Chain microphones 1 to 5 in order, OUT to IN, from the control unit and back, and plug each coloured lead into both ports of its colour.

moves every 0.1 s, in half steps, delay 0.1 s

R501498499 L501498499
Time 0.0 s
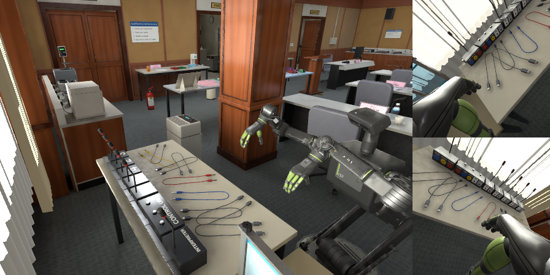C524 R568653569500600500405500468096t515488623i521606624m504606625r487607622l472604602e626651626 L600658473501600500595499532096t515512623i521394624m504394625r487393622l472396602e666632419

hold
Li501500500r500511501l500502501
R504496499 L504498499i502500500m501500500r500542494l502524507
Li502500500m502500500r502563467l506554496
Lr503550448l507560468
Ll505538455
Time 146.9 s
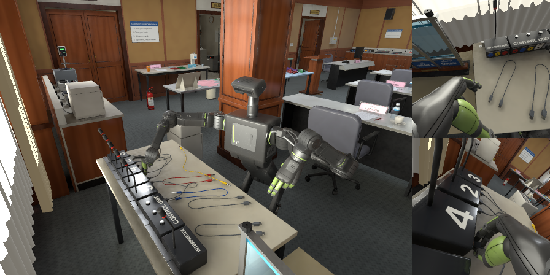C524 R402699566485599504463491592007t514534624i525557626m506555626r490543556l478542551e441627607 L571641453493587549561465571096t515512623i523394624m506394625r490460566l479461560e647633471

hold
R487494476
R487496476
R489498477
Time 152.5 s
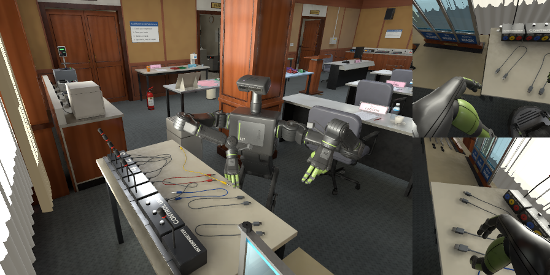C524 R540686518517599497482500402044t515517624i524577625m506577625r490541566l479539559e465614559 L611641477481587545540465585096t515512623i523394624m506394625r490460566l479461560e679633512

hold
hold
hold
hold
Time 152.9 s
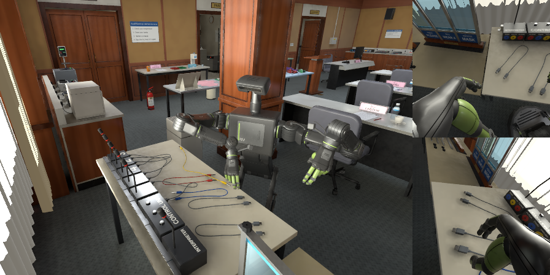C524 R540686516517598497482500402044t515517624i524577625m506577625r490541566l479539559e465614559 L610641475481587546540464584096t515512623i523394624m506394625r490460566l479461560e680633513

hold
hold
hold
R499524501 L499498501
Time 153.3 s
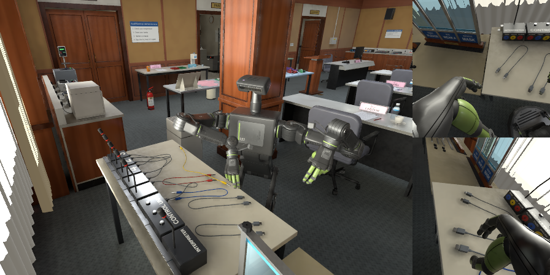C524 R540686517517598497482500402044t515517624i524577625m506577625r490541566l479539559e465614559 L610641476481587545540465585096t515512623i523394624m506394625r490460566l479461560e680633514

R499548501
R499550501499500499500
R499540501
R499522501
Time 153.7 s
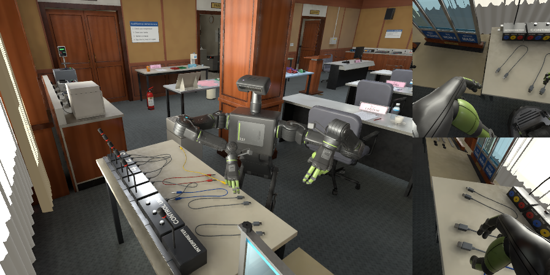C524 R540696517518598497482500402044t515517624i524577625m506577625r490541566l479539559e465622557 L610641476481587545540465585096t515512623i523394624m506394625r490460566l479461560e680633514

hold
hold
hold
R504512499t500505500i500495500m500495500
R509528494
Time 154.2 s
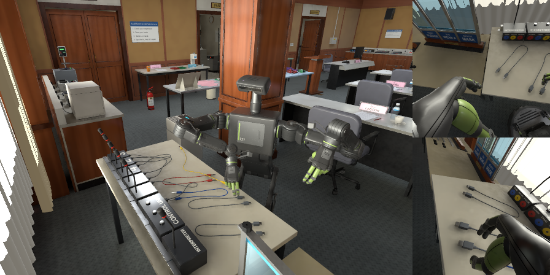C524 R540697516518598497482500402044t515518624i524576625m506577625r490541566l479539559e466623557 L611641476481587545540465585096t515512623i523394624m506394625r490460566l479461560e680633514

R509536494i500495500m500495500
R504532496t500504500i500495500m500495500
R501520499t500504500i500495500m500495500
R501512501t500504500i500495500m500495500
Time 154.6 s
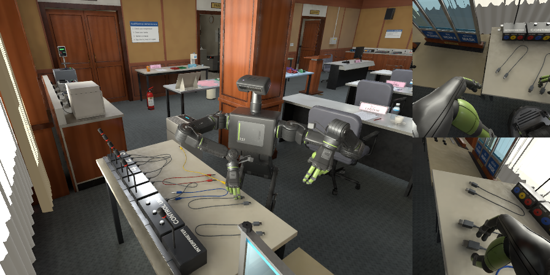C524 R542705515518598497482500402030t515524624i524568625m506569625r490541566l479539559e468629554 L611641475481587545540465585096t515512623i523394624m506394625r490460566l479461560e680633514

R500504503t500504500i500495500m500495500
Rt500504500i500495500m500495500
Rt500504500i500495500m500495500
Rt500505500i500495500m500495500
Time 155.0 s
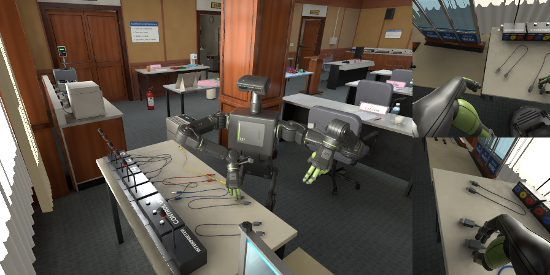C524 R542706515518598497482500402019t515529624i524562625m506562625r490541566l479539559e468630554 L610641476481587545540465585096t515512623i523394624m506394625r490460566l479461560e680633514

Rt500505500i500495500m500495500
Rt500505500i500495500m500495500
Rt499500500i500498500m500497500
Rt500507498i499497499m500498499
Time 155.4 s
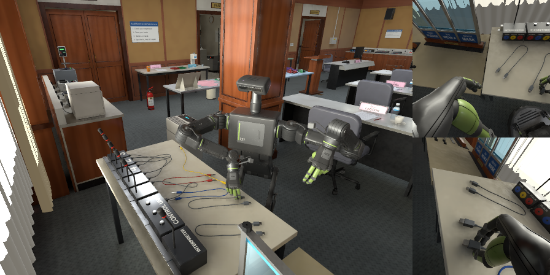C524 R542706515518598497482500402012t515531625i524558626m506558626r490541566l479539559e468630554 L610641476481587545540465585096t515512623i523394624m506394625r490460566l479461560e680633514

Rt501514495i499494497m499496497r500500497l500500498
Rt502519494i498492497m499493496l501500497
R496496504t502517494r500500497
R482482510t502514495r500500497l501501497
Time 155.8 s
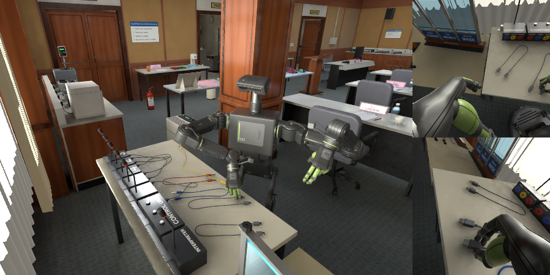C524 R542706515518598497482500402009t515534624i524559626m506558625r490540563l479539557e468630554 L611641476481587545540465585096t515512623i523394624m506394625r490460566l479461560e680633514

R460466514499502499500t501511497i499493498m500495498
R431454521499510499500r500500497l500500498e453456558
R407450525500520500500r500501497l500500498
R392454528499534501500l500500498
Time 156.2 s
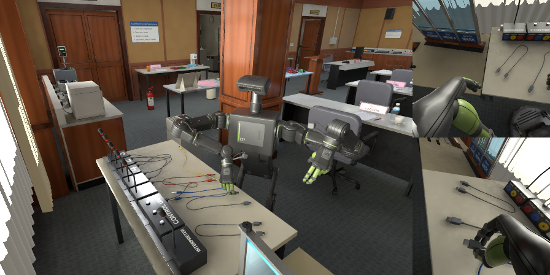C524 R531698518518598495477499403010t515534624i524559626m506558625r490540560l479540554e461624561 L610641476481587545540465585096t515512623i523394624m506394625r490460566l479461560e680633514

R387464528499546501500t501513496i499492497m500494497r500501498l500501498
R382476526500554503500t502515495i499491497m500493497r500501498
R382486526500554503500t502517494m500492496l500501499e470494575
R381494528500554503500i498490497r499501499l500501499e471498576
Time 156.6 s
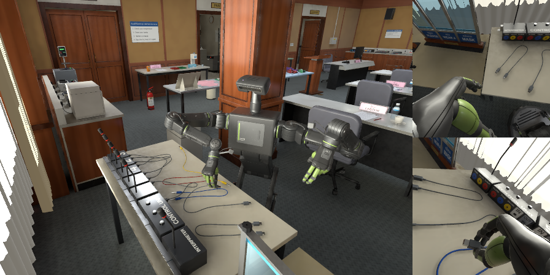C524 R506692523514598489445498416009t515534624i524558626m506558625r490542557l479541552e450619580 L610641476481587545540465585096t515512623i523394624m506394625r490460566l479461560e680633514

R382498529499554501500m499492497r499501499e478504572
R381500533500556503500t501514495i498491497m499493497
R382500535500558503500t502516495m499492497
R384498539500560503500t501515496m500493497
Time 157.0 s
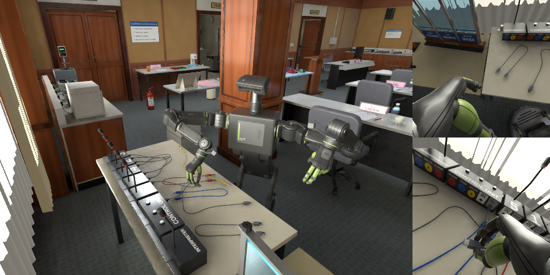C524 R477692529507598483413498451009t515534624i524558626m506557625r490543556l478542551e443621600 L610641476481587545540465585096t515512623i523394624m506394625r490460566l479461560e680633514

R388498543500562503500t502516495m500492497
R396498549501564504500t502518494i498490496
R403498556501564504500m499491496e498504535
R412498562501566504500e498502533
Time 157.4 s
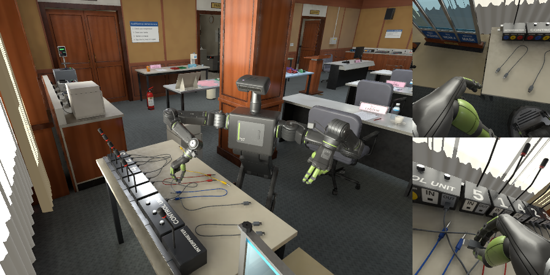C524 R456692538498598482401497490009t515534624i524558626m507557625r490543556l478542551e442623609 L610641476481587545540465585096t515512623i523394624m506394625r490460566l479461560e680633514

R420498567501566504500e500504528
R432498573501566504500
R440498576501566504500
R449500582503566503500
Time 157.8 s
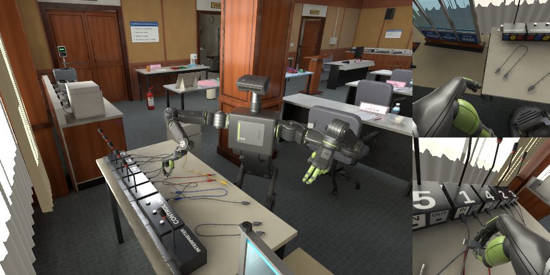C524 R437692555487598487411494545009t515534624i524558626m506557625r490543556l478542551e442624618 L610641476481587545540465585096t515512623i523394624m506394625r490460566l479461560e680633514

R456498583501566501500t502516495m500492497
R458500583501566501500t501515495i498491497m500493497
R458504583504564501500t501513496i498492498m500494497
R457510579504564501500
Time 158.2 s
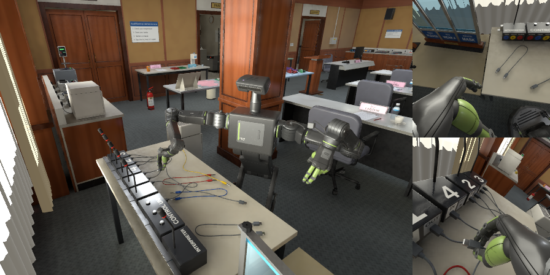C524 R428692571483598494438494578009t515534624i524558626m507557626r490543556l478542551e442626624 L610641476481587545540465585096t515512623i523394624m506394625r490460566l479461560e680633514

R456516572503560503500
R450524560501538501500
R447528549
R456524532500502500500
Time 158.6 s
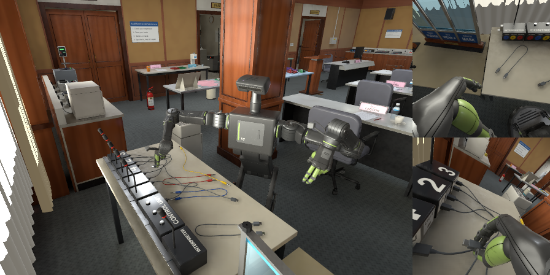C524 R417697585482598502469492595009t515534624i524558626m507557625r490543556l478542551e443629630 L610641476481587545540465585096t515512623i523394624m506394625r490460566l479461560e680633514

R467516518t501515496i498491497m499493497
R483508508t501516495
hold
Rt501513496i498492497m500494497
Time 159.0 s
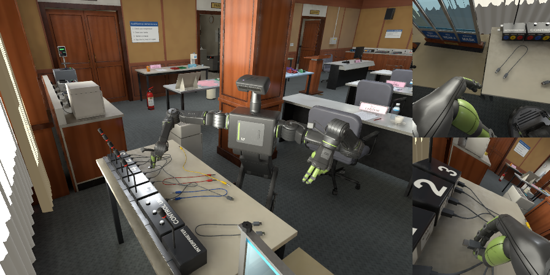C524 R411700589482598502469492595009t515534625i524558626m506557625r490543556l478542551e444630632 L610641476481587545540465585096t515512623i523394624m506394625r490460566l479461560e680633514

hold
hold
Ri499492497
R501498499
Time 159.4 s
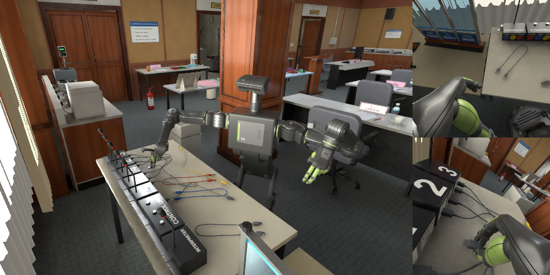C524 R411700589482598502469492595009t515534625i524558626m507557625r490543556l478542551e444630632 L610641476481587545540465585096t515512623i523394624m506394625r490460566l479461560e680633514

R503498497
hold
hold
hold
R483496489499498501500
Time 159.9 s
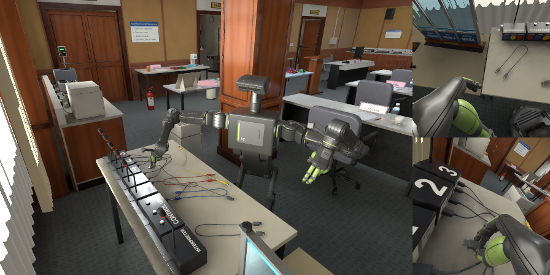C524 R411700588482598502469492595009t515533625i524558626m507557625r490543556l478542551e444630632 L610641476481587545540465585096t515512623i523394624m506394625r490460566l479461560e680633514

R468492476500496503500
R458492469500496503500e493488462
R455494466500496503500e495486460
R459496470
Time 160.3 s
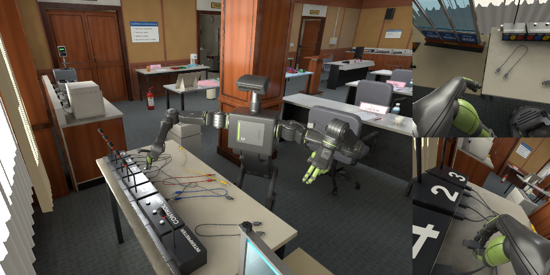C524 R403699582480598501466492594009t515533625i524558626m507557625r490543556l478542551e442628624 L610641476481587545540465585096t515512623i523394624m506394625r490460566l479461560e680633514

R469498480
R480498489
R489498494
R494498497499500501500
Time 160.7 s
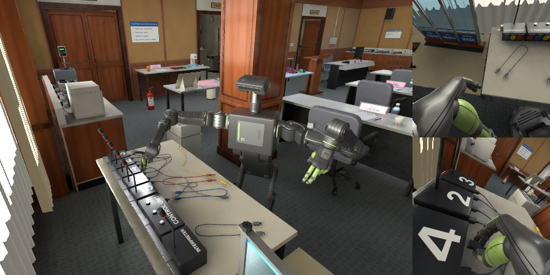C524 R398699579480598502466492594009t515533625i524558626m507557625r490543556l478542551e442628619 L610641476481587545540465585096t515512623i523394624m506394625r490460566l479461560e680633514

R496498496
R496498496
R493496496
Rt501516495i498490497m499492497
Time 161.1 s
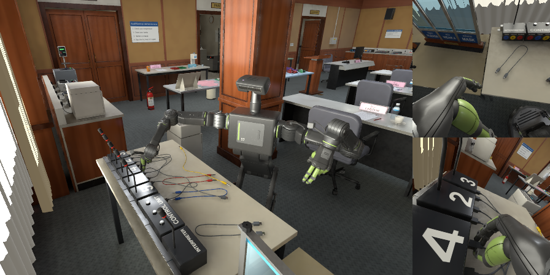C524 R397699578480598501466492594009t515534625i524558626m507557625r490543556l478542551e442628618 L610641476481587545540465585096t515512623i523394624m506394625r490460566l479461560e680633514

Rt502517494m499491496
Rt502519494i497489496
hold
Rt503522492i497487495m500489495
R497498497t505532486i497482493m499484492
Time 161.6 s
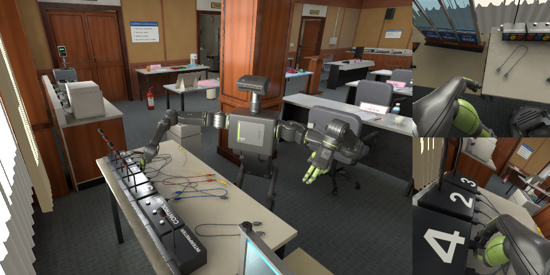C524 R396699578480598501466492594009t514534625i524558626m506557625r490543556l478542551e442628618 L610641476481587545540465585096t515512623i523394624m506394625r490460566l479461560e680633514

R496498496t505534484i497481492m499483491
R493498490i496481492
R490498487
R487498482
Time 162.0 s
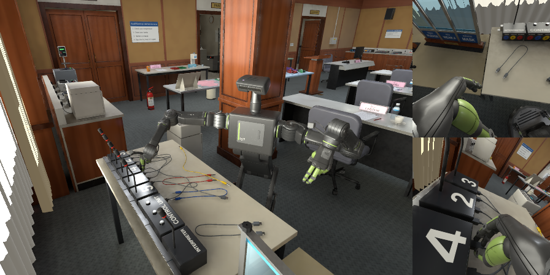C524 R395699577480598502467492594007t513535624i524558626m504557625r490543556l478542551e442628616 L610641476481587545540465585096t515512623i523394624m506394625r490460566l479461560e680633514

R486498480
R482498476
R479498473
R483498474
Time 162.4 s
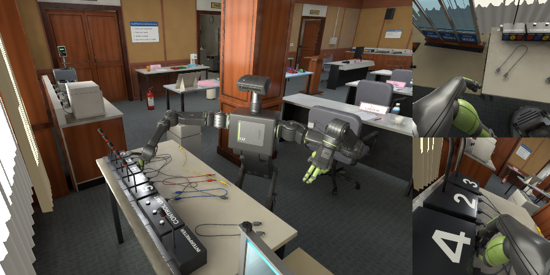C524 R394699576481598503467491594007t512536624i524559627m504558626r490543556l478542551e442628614 L611641476481587545540465585096t515512623i523394624m506394625r490460566l479461560e680633514

R487496476
hold
R492500477
R497498491
R506498506
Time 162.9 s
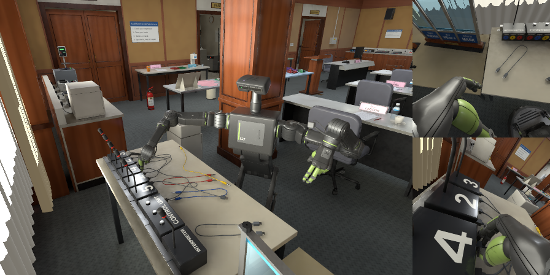C524 R394699576481598503468490594007t511538623i524560627m504560626r490543556l478542551e442628612 L611641476481587545540465585096t515512623i523394624m506394625r490460566l479461560e680633513

R508498509
R510496507
R510496504
hold
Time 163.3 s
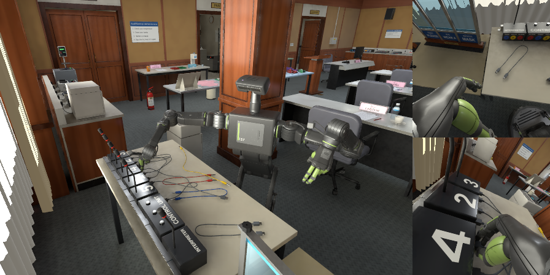C524 R395699576480598501466492594007t514537624i524560627m505558626r490543556l478542551e442628616 L610641476481587545540465585096t515512623i523394624m506394625r490460566l479461560e680633514

hold
R503498500t504528487i496482492m500484492
R500498497t502510495i499495497m501498497r500499502l500500502
R500498497t502489500i500511499m501513499r500498507l501498507
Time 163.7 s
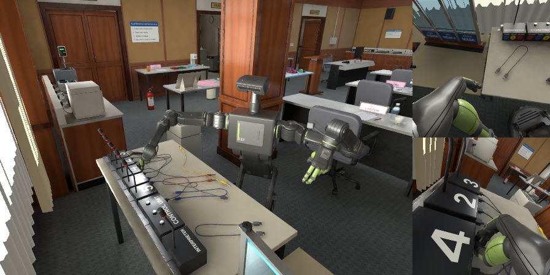C524 R394699576480598501466492594007t514536624i524559627m505558626r490543556l478542551e442628616 L610641476481587545540465585096t515512623i523394624m506394625r490460566l479461560e680633514

R503494497t502482501i501516499m501518500r500498509l500499505
R508472500t501479501i500517499m501518500l500499503
R520450494500496500500t500488501i500509500m501509501r500499503l500500502
R544442471499482499500t500496500i500502500m500502500r500500501
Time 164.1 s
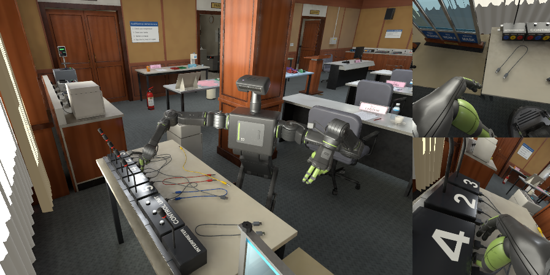C524 R395697576480598501466492594039t515520625i524574625m506575625r490540565l478540557e442627617 L610641476481587545540465585096t515512623i523394624m506394625r490460566l479461560e680633514

R565448444499464499500t500501500r500500501
R577466421499452499500l501500501e500482486
R577486407499448499500e500478466
R576498403499446499500
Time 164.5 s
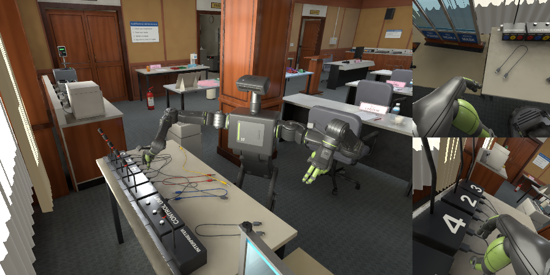C524 R408687565481598496445493583045t515517624i524576625m506577625r490540566l478540559e442624618 L610641476481587545540465585096t515512623i523394624m506394625r490460566l479461560e680633514

R576500406500446497500l500499501
R580498407499444496500
R583498413497444497500
R590498420497442497500
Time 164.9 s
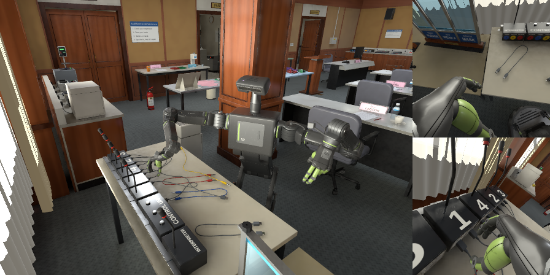C524 R425687543485598488416494554044t515517624i524576625m506577625r490540566l478539560e442621607 L610641476481587545540465585096t515512623i523394624m506394625r490460566l479461560e680634513

R595498428499440496500
R602500438499440496500e507486462
R609500448499440496500
R615498460499438496500
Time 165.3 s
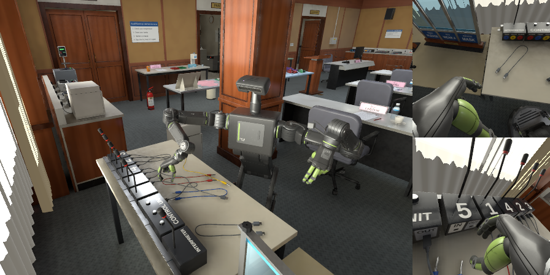C524 R446687527494598483401496513044t515517624i524576625m506577625r490540566l478539560e444619598 L610641476481587545540465585096t515512623i523394624m506394625r490460566l479461560e680633514

R618498471500440497500
R617498482500442497500
R619498489500444497500e513490462
R622498495501444496500e516488459
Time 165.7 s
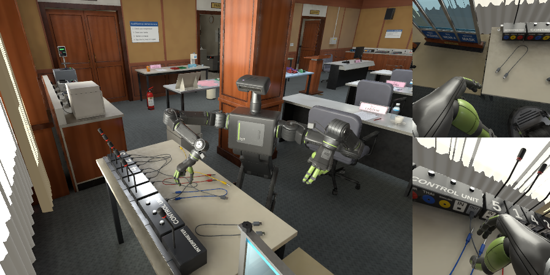C524 R472687520503598482405497468044t515517624i524576625m506577625r490540566l478539560e446618590 L610641476481587545540465585096t515512623i523394624m506394625r490460566l479461560e680633514

R623500497501444496500e519492453
R620508497501444496500e522500448
R612516496500448497500e529506441
R598530496500462497500
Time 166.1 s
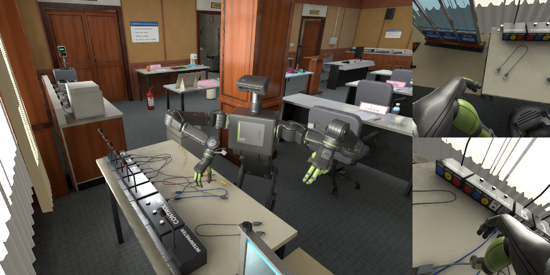C524 R503688519512598488431500428044t515517624i524576625m506577625r490540566l478539560e452616576 L610641476481587545540465585096t515512623i523394624m506394625r490460566l479461560e680633514

R578538496500480497500
R551534495
R530526496
R513514499
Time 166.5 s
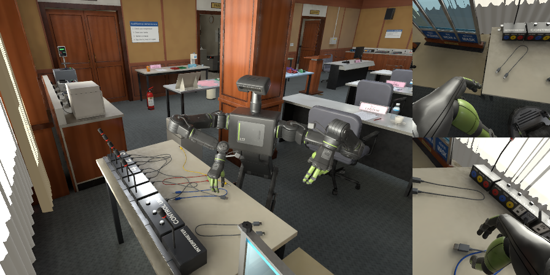C524 R518696517515598490441500419044t515517624i524576625m506577625r490540566l478539560e458622565 L611641475481587545540465585096t515512623i523394624m506394625r490460566l479461560e680633514

hold
hold
hold
hold
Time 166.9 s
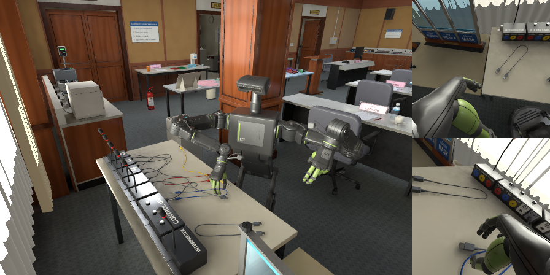C524 R519697517515598490441500419044t515517624i524576625m506577625r490540566l478539560e459622564 L610641476481587545540465585096t515512623i523394624m506394625r490460566l479461560e680633514

hold
R497498503
R496498504
hold
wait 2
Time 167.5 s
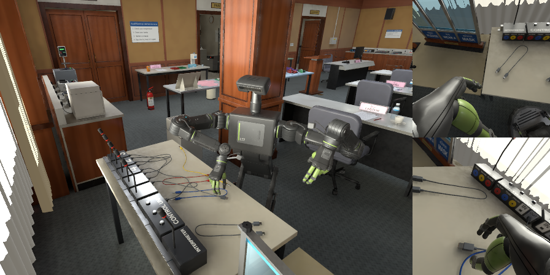C524 R518697517515598490441500419044t515517624i524576625m506577625r490540566l478539560e458622565 L610641476481587545540465585096t515512623i523394624m506394625r490460566l479461560e680633514

R501514499500492500500t500505500i500495500m500495500
R504530493499486501500
R503538494499488501500t500505500i500495500m500495500
R503534497t500504500i500496500m500495500
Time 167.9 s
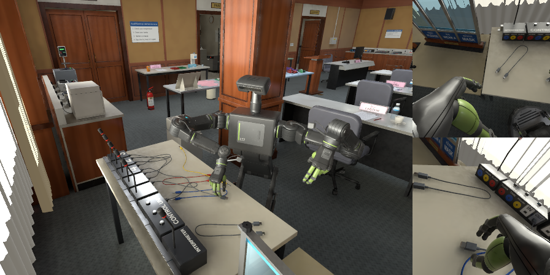C524 R519701516515598490446500416036t515522625i524572625m506572625r490540566l478539560e458624564 L611641476481587545540465585096t515512623i523394624m506394625r490460566l479461560e680633514

R500524500500498500500t500504500i500496500m500495500
R500512503499498499500t500504500i500496500m500495500
R500504503t500505500i500496500m500495500
R497502503500500500500t500505500i500496500m500495500
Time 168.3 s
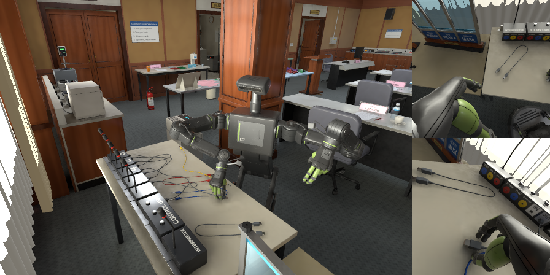C524 R519706516516598490448500415025t515526625i524566625m506566625r490540566l478539560e458628564 L611641476481587545540465585096t515512623i523394624m506394625r490460566l479461560e680633514

Rt500505500i500496500m500495500
Rt500506499i500495500m500495500
Rt500502499i500495500m500495500
Ri500495500m500495500
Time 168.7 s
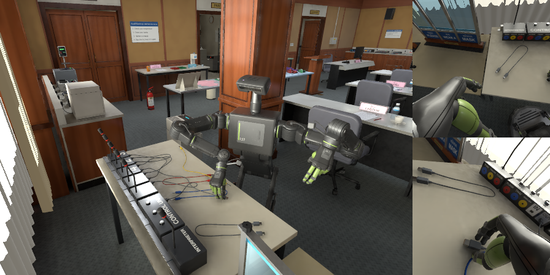C524 R519706516516598490448500414017t516528625i524561625m506559625r490540566l478539560e458628564 L611641476481587545540465585096t515512623i523394624m506394625r490460566l479461560e680633514

Ri500495500m500495500
Ri500495500m500495500
Ri500495500m500497500
Ri499495500m500501500
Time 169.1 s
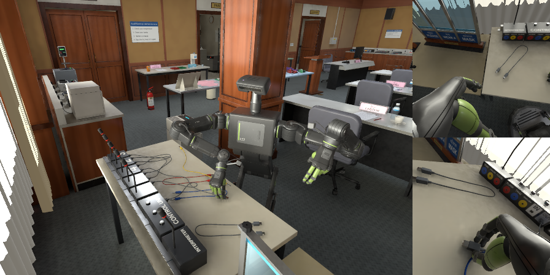C524 R519706516515598490448500415013t516527624i524556626m506555626r490540566l478539560e458628564 L610641476481587545540465585096t515512623i523394624m506394625r490460566l479461560e680633513

Rt499503500i499499500m500499500
Rt500510498i499496498m500495498r500500499l501500499
Rt501516496i498493497m500491496r500500497l501500497
Rt501520494i498491496m499490495
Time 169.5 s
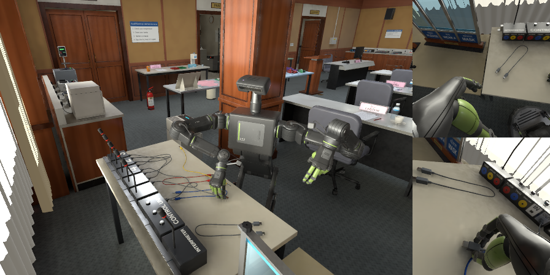C524 R519706516515598490448500415011t516528624i524554625m506553625r490540565l479539558e458628564 L611641476481587545540465585096t515512623i523394624m506394625r490460566l479461560e680633514

Rr500500497l501500497
Rr500500497l501501497
Rm500492496r500500497
Ri498491497r500500497l500500498
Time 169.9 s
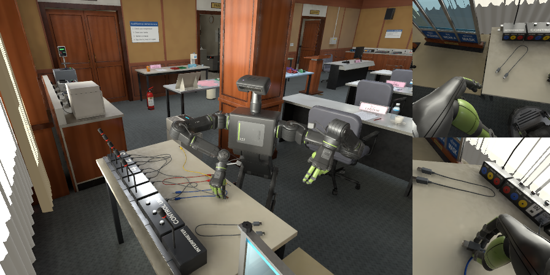C524 R519706516515598490448500415009t516529624i524554625m505552625r490540561l479540555e458628564 L611641476481587545540465585096t515512623i523394624m506394625r490460566l479461560e680633514

Rr500501497l500500498
R497498503
R487478507500502500500
R476456510500510500500t501519495m500491496r500501498l500501499
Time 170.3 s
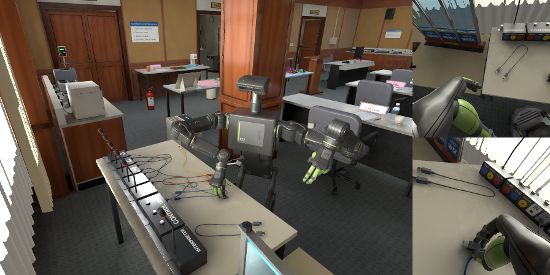C524 R519705516515598491448500415009t516529624i524554626m506552625r490540559l479540553e458628564 L610641476481587545540465585096t515512623i523394624m506394625r490460566l479461560e680633513

R465446513499532501500e493466513
R455450517500554503500e504472499
R448460518500566503500t501520494i497489496m498490495r500501499l500501499e506482494
R443470519499568504500
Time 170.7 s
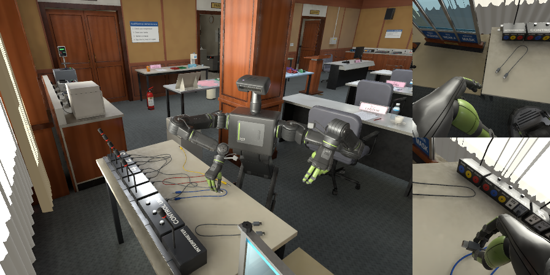C524 R509694519510598486422499438009t516530625i524554626m507553626r490541557l478541552e457621567 L611641476481587545540465585096t515512623i523394624m506394625r490460566l479461560e680633514

R439480521500568506500
R435488522501570504500m499490495r499501499
R435494522501570501500e504486499
R435498522500570503500e510468496
